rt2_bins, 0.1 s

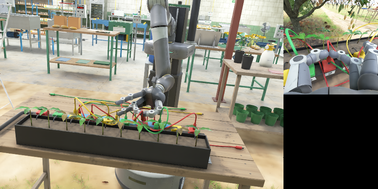R 775 181 147, 96 0 -28, 0 -100 0, 0, tips 0 -18 158, 30 105 171, 0 4 161, -30 105 171. Base. Camera 1640 534 572, -87 -36 -34, -41 91 9

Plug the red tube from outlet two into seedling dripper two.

0 129 128 126 128 128 128 255 128 128 128 128 128 128 128 128 128 128 128 128 128 128 128
